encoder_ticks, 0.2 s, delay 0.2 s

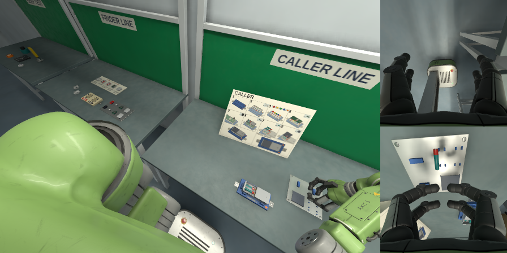R joints 28 4 55 46 137 145 -78, 507 -356 72, 0 25 -97, -100 4 1, 13, tips 18 -14 130, 18 14 130, -18 14 130, -18 -15 131. L joints 93 -21 78 53 56 -143 137, 62 596 96, 0 0 -100, 99 -11 0, 126, tips 18 74 147, 18 -74 147, -18 -74 147, -18 74 147. Torso joints 708. Base. Camera 97 40 749, 53 33 -78, 52 -85 0
2362,2098,2668,2574,3602,3694,1158,13,18,-14,130,18,14,130,-18,14,130,-18,-15,131,3104,1810,2935,2652,2685,424,3609,126,18,74,147,18,-74,147,-18,-74,147,-18,74,147,708,0,0,2048

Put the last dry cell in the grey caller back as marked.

2384,2178,2562,2555,3664,3600,1200,12,18,-14,130,18,14,131,-18,14,130,-18,-15,131,3104,1811,2934,2653,2685,425,3608,126,18,74,147,18,-74,147,-18,-74,147,-18,74,147,709,0,0,2048
